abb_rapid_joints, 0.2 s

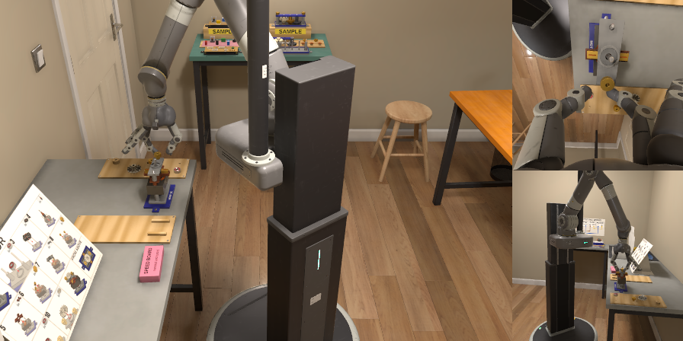R joints -19 28 14 126 -22 32 -18, 422 224 983, 0 1 -100, 59 81 0, 25, tips 0 -22 176, 30 123 159, 0 26 179, -30 124 157. Torso joints 879. Base. Camera -1010 834 1863, 69 -49 -54, -58 -82 -1
MoveAbsJ [-18.7,27.7,14.4,126.0,-22.0,31.9,-18.2], vmax, fine, tool0;
g_MoveTo 25.4;
Set_thumb [0.0,-22.3,175.8];
Set_index [30.3,122.9,158.7];
Set_middle [0.0,26.4,179.5];
Set_ring [-30.3,124.4,157.2];
Set_torso [878.7];
Set_base [0.0,0.0,0.0];

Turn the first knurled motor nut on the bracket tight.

MoveAbsJ [-20.7,30.1,14.1,121.3,-22.9,35.0,-17.8], vmax, fine, tool0;
g_MoveTo 14.5;
Set_thumb [0.0,-22.8,175.8];
Set_index [30.3,125.2,157.1];
Set_middle [0.0,14.4,176.4];
Set_ring [-30.3,124.8,157.4];
